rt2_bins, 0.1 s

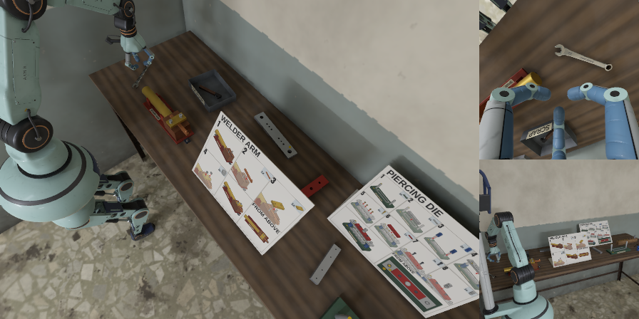R 426 215 132, -1 -1 -100, 89 46 -1, 29, tips 0 -23 133, 20 11 133, -19 11 133. Base. Camera 213 -737 930, 32 36 -88, 81 -59 6

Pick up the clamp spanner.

0 129 142 126 128 128 170 202 128 128 128 128 128 128 128 128 128 128 128 128
